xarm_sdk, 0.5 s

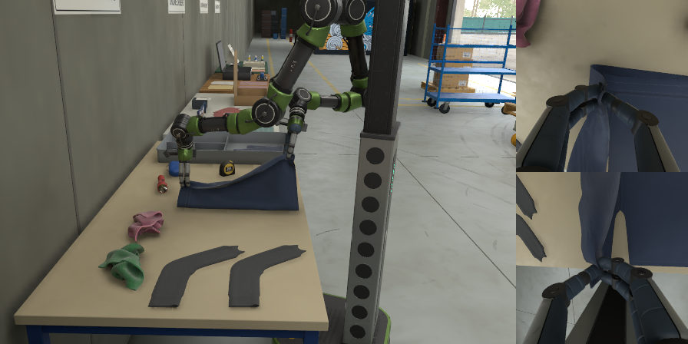R 214 75 1036, 11 31 -94, 38 -89 -25, 0, tips 0 -11 145, 12 3 146, -12 3 146. L 588 220 916, -6 16 -98, 34 -93 -17, 0, tips 0 7 144, 12 -10 147, -12 -10 146. Base. Camera -277 1742 1556, 33 -89 -32, -94 -35 2
right.set_servo_cartesian([213.8, 75.5, 1035.7, -165.3, -12.4, 19.8])
right.set_gripper_position(0)
right.move_thumb(0.0, -11.0, 144.8)
right.move_index(11.5, 3.5, 146.4)
right.move_middle(-11.5, 2.7, 146.1)
left.set_servo_cartesian([587.8, 220.1, 916.4, -170.0, 0.0, 20.1])
left.set_gripper_position(0)
left.move_thumb(0.0, 6.9, 144.4)
left.move_index(11.5, -9.8, 147.3)
left.move_middle(-11.5, -10.3, 146.2)
base.move(0.0, 0.0, 0.0)

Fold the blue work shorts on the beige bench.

right.set_servo_cartesian([214.3, 74.6, 1035.4, -165.2, -12.4, 19.9])
right.move_thumb(0.0, 17.1, 128.0)
right.move_index(11.5, -18.5, 133.9)
right.move_middle(-11.5, -19.1, 133.6)
left.set_servo_cartesian([588.0, 220.2, 916.3, -170.0, 0.0, 20.1])
left.move_thumb(0.0, -20.5, 127.2)
left.move_index(11.5, 14.8, 134.7)
left.move_middle(-11.5, 11.8, 135.1)
base.move(42.1, -115.3, 0.1)
